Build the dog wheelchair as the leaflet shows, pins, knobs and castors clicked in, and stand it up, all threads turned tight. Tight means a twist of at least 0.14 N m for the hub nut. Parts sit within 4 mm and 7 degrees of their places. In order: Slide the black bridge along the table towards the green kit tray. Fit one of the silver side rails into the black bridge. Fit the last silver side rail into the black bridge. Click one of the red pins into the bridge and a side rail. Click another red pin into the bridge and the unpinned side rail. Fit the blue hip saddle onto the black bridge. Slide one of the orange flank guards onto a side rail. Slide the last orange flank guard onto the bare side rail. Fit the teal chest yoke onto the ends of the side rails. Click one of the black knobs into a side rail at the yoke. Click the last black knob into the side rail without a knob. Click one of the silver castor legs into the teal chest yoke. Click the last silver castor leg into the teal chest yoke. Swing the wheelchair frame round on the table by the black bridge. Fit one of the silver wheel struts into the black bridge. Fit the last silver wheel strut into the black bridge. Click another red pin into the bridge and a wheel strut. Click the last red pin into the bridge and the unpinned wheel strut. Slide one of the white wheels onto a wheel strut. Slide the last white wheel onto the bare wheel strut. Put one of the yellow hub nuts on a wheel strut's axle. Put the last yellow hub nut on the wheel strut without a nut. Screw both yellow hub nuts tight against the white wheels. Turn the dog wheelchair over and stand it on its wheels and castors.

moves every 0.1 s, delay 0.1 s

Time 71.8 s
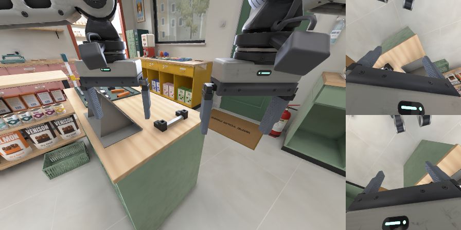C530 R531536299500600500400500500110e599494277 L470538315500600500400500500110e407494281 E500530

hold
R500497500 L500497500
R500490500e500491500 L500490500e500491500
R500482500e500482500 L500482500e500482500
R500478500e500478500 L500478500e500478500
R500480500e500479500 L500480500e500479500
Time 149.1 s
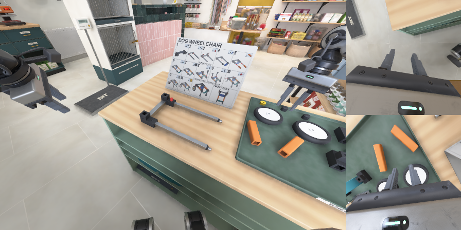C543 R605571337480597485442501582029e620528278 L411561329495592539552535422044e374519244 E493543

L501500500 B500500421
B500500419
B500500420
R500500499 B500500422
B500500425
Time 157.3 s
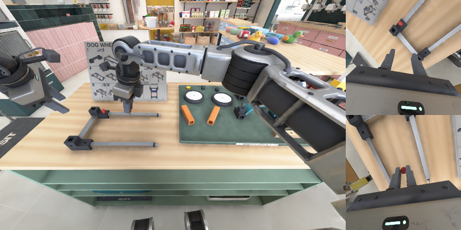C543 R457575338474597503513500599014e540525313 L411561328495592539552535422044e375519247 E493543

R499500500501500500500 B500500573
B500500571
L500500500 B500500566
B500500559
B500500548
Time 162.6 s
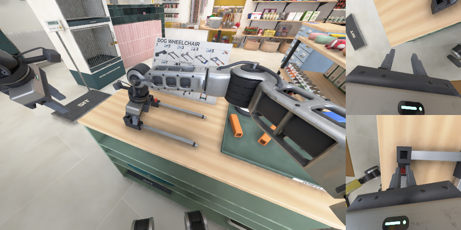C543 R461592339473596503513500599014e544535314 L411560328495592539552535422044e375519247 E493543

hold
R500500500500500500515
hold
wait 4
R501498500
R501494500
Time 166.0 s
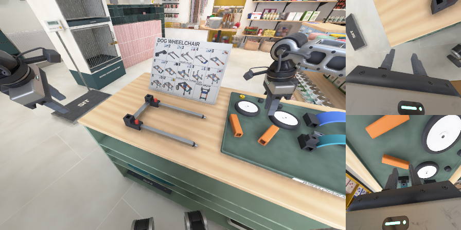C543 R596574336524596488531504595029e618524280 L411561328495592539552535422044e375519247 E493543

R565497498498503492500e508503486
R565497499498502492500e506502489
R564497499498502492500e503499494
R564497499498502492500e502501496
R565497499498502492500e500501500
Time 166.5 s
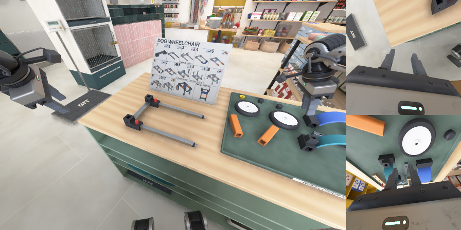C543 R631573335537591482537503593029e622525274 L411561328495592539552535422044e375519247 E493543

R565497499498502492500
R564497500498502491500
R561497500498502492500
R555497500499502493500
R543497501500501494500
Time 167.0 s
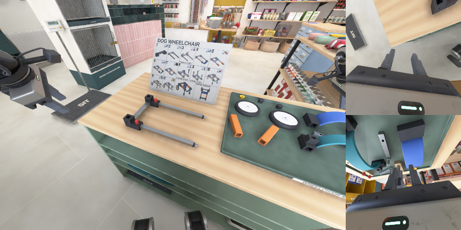C543 R665572334548585476541502591029e620525278 L411561328495592539552535422044e375519247 E493543

R528498502500500495500
R515499502500500497500
hold
hold
hold
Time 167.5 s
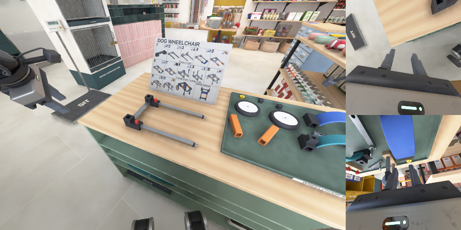C543 R679571334552581475543501590029e616526285 L411561328495592539552535422044e375519247 E493543

hold
R500500500500500500540
R500500500500500500540
R500500500500500500540
R500500500500500500521
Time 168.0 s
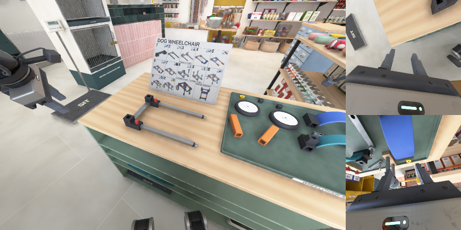C543 R679571334553581475543500590069e616526284 L411561328495592539552535422044e375519247 E493543

hold
hold
hold
hold
R501504501
R502511503
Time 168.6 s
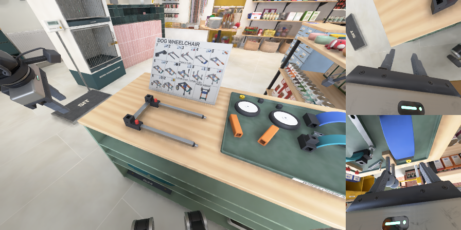C543 R679571334553581475543500590083e616526284 L411561328495592539552535422044e375519247 E493543

R502520505
R502528505500500499500
R502531503
R501528502
R500519501
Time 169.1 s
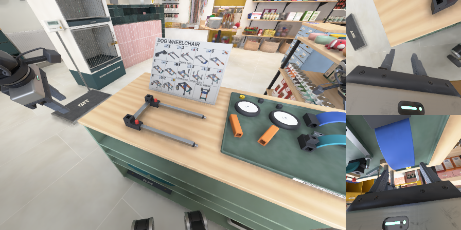C543 R680580336553581475543500590083e612531289 L411561328495592539552535422044e375519247 E493543

hold
hold
hold
hold
R500500500500500500460 L506502502500500499506
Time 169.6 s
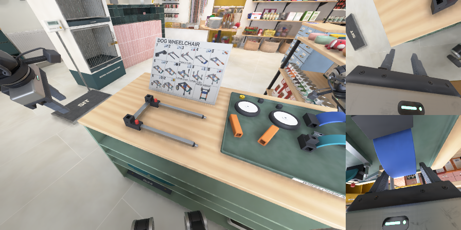C543 R680587336553581475543500590083e611534290 L411561328495592539552535422044e375519247 E493543

R500500500500500500460 L515503505499499499500
R500501500500500500460 L528506510498498498500
R500499499500500500490 L540509515497497496500
R499490498500500500490 L551512518496496495500
R497480498501501500490 L558513520496496494500
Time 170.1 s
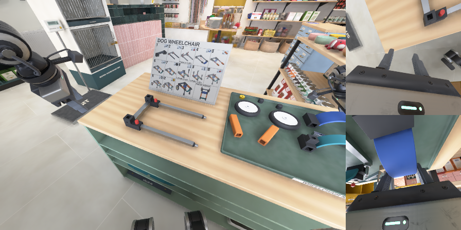C543 R680586336553581475543500590063e611534290 L425564334498593535556530423050e378517256 E493543

R491472499505503500500 L560513521496496494500e533493546
R484469500509506499500 L559513521496496494500
R476469503516510498500 L560512521496496494500
R467470506522514498500 L560513521496496494500
R460474506524517500500 L560513522497496494500
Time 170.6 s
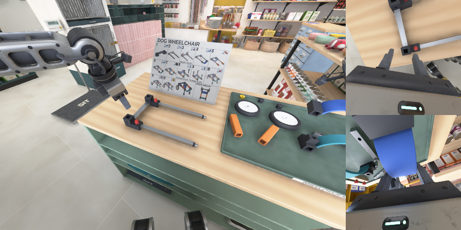C543 R671571337553583484552483584063e620526278 L457571345506596527565517426050e397515281 E493543

R456478504524519503500 L559513522497496494500
R452485502522520507500 L559513522496495494500
R449490500521521511500 L558512521496495494500
R447494499519521513500 L554511519497496495500
R445496498518521514500 L546510517498497495500
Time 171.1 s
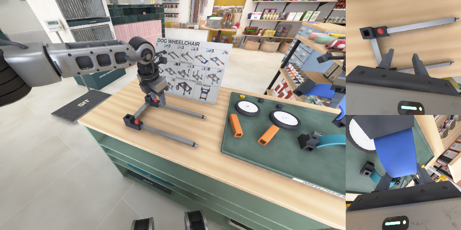C543 R646562338541591504580462547063e626526266 L489578356514597521572505431050e423521297 E493543

R444497497517521515500 L533507513499498496500
R444498494515522516500 L519504508500499498500
R443499489510523517500 L508501504
R443501484504524518500 L502500502
R446504479498524519500
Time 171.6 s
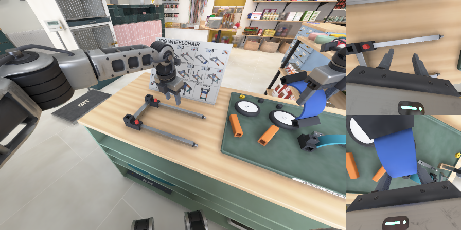C543 R617561334519597515598480502063e628528259 L501581361517597519574500433050e440525301 E493543

R448506476493524519500
R450506474490523519500
R452506474488522518500
R457508473485521516500
R462510473480520514500e499497505 Le500500499
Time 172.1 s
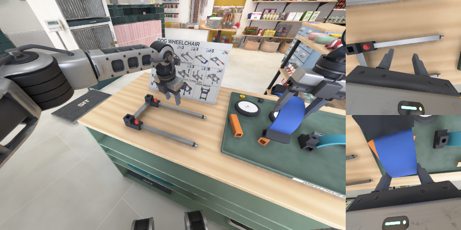C543 R591564320490600498592508461063e628528259 L501581361517597519574500433050e440525301 E493543

R469512474476517511500e496497509
R476512477474513509500e496498513 Le501497500
R481511479474511507500
R485509481477509505500
R490507487483506503500
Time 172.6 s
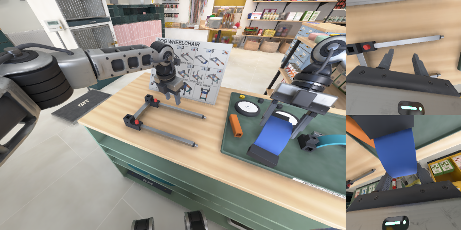C543 R577570307470587461577498436063e626528264 L501581361517597519574500433050e440524301 E493543

R494504493490504502500
R497502496
R499501498499500501500
R500500500
hold
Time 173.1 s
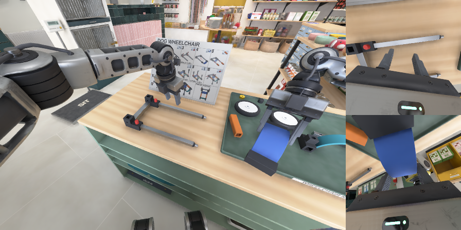C543 R575572304465581452574492433063e626528266 L501581361517597519574500433050e440524301 E493543

B500500501
B500500509
B500500525
R499499501 L499500500 B500500542
B500500556
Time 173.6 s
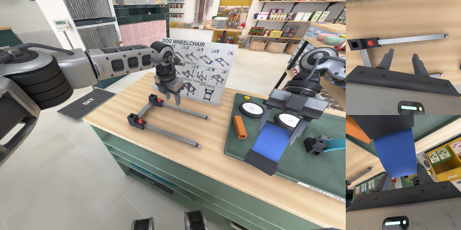C543 R575572304465580452574492433063e626528264 L501581361517597519574500433050e441524302 E493543

L499500500 B500500564
L499500500 B500500567
B500500564
B500500556
R500500500 B500500543
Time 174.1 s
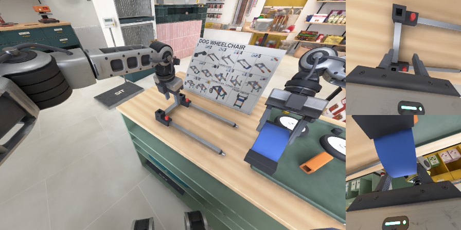C543 R575572305465580452574492433063e627528264 L501581361517597519574500433050e441524302 E493543

L501500500 B500500527
L502500500
R501500499500501500500
hold
hold
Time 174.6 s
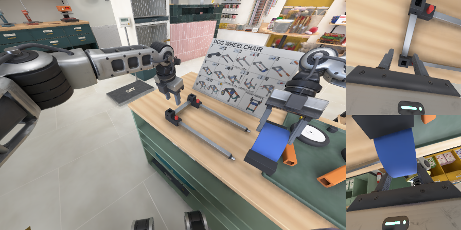C543 R575572304465580452574492433063e626528266 L501581361517597519574500433050e439524301 E493543

hold
R504502499 L504508500
R507505499501500501500 L507518500
R506512501 L508530500
R502519504 L507535500
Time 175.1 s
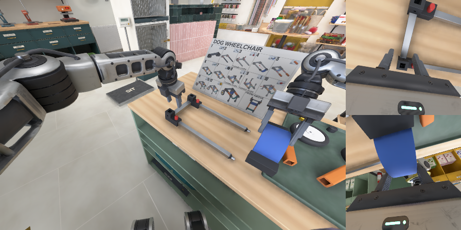C543 R576573304464581453574493433063e626529265 L503586361517597519574500433050e441526301 E493543

R498522506 L504531500
R496519505 L501522500
R496511503501500500500 L500514500
L500509499
R500500500 L500504500
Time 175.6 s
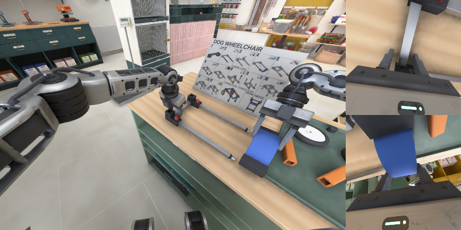C543 R575582306464581453574494433063e625530267 L505598361517597519574500433050e444534301 E493543

L500501500
hold
hold
L500500500500500500460
L500500500500500500460
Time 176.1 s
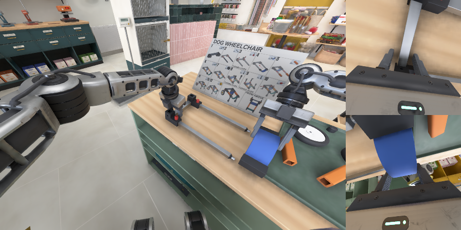C543 R575582306464581453574494433063e625530267 L505600361517597519574500433050e444534301 E493543

L500500500500500500461
hold
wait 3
L500499500498500498500
L499499501496500496500
L500498501496500495500
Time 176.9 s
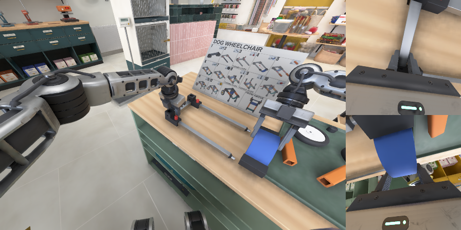C543 R575582306464581453574494433063e625530267 L505600361518597519574499433023e444535301 E493543

L500498500496499495500
hold
hold
hold
R498500502
R497500505
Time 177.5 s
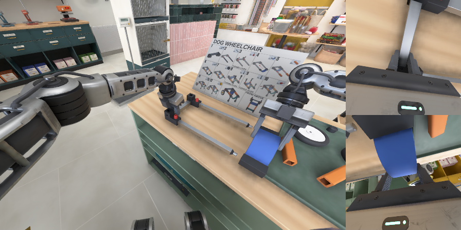C543 R575582306464581453574494433063e625530267 L504599361523596514574492433023e443536301 E493543

R496500506499499500500
R495500506
R493500506
R492500507
R492501507
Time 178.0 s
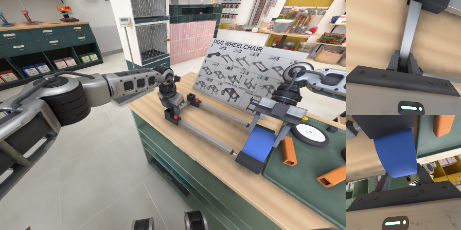C543 R573582309464580452574493433063e624530271 L504599361523596514574492433023e443536301 E493543

R492501507
R492500507
R492500507
R493500506
R495500505
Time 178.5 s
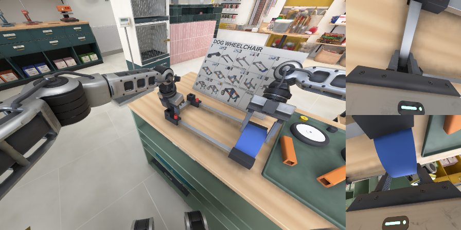C543 R569583313465580452574493433063e621529276 L504599361523596514574492433023e443536301 E493543

R497500503
hold
hold
hold
R495500505
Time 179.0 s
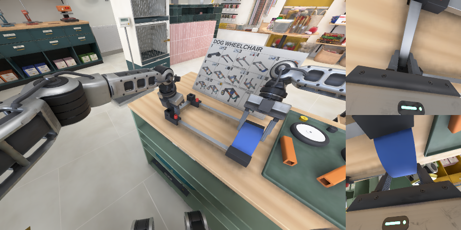C543 R567583315464580452574493433063e620530277 L504599361523596514574492433023e443536301 E493543

R488500511
R479501518
R473502524
R470504527e476497529
R470505528501500501500 L500500500501501500500
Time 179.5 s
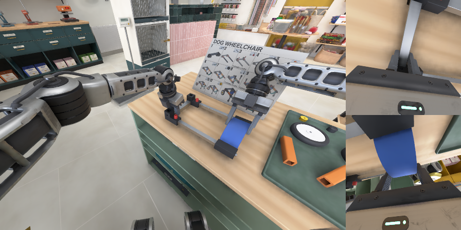C543 R557584323464580452574493433063e614530286 L504599361523596514574492433023e443536301 E493543

R470505528502501502500 L501500499501500501500
R470505527502501502500 L500499499501500501500
R470505527502500502500 L500500499502500502500
R469504527502500502500 L500500500502500502500
R469503527 L501500500502500501500
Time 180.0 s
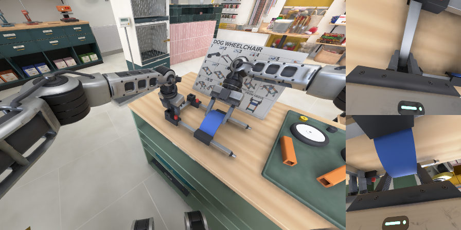C543 R541587338462580454574497433063e600531300 L505600361520597517574497433023e444535301 E493543

R471503526502500501500 L500500500502500501500
R475502523502500501500 L500499500501500501500
R480500519 L500499500501501501500
R486500513
R491500507
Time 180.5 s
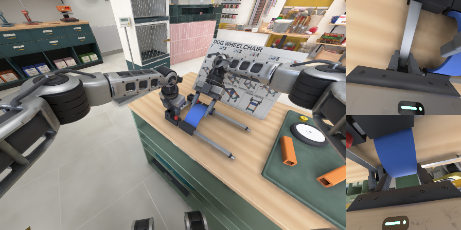C543 R528588350461581456574500433063e582533310 L505600361518597519574500433023e444535301 E493543

R496500503
R498500501500500501500 L501500499500500500500
hold
hold
R499500501500500500511
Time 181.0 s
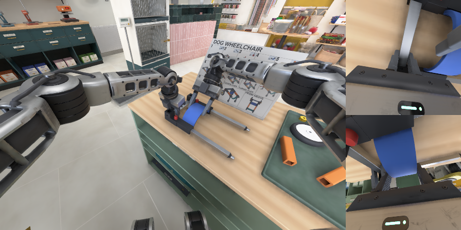C543 R526588351460581456574500433063e579534311 L504600361517597519574500433023e444535301 E493543

hold
R499500500
hold
hold
hold
R501499500
